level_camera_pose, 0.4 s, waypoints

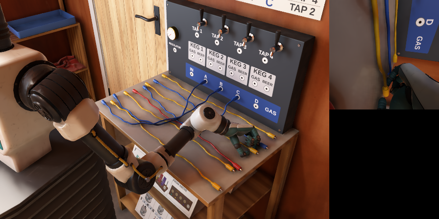R 280 752 771, 50 62 -60, 77 0 64, 14, tips 17 26 106, 17 67 108, 6 43 74, -10 40 66, -21 39 60. Base. Camera 754, -2 58 81, 100 4 0
R570688443550562440577500564014t500500500i500500500m500500500r500500500l500500500 B500500500

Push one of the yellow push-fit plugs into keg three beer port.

R570688442550562440577500564007t501505500i501493500
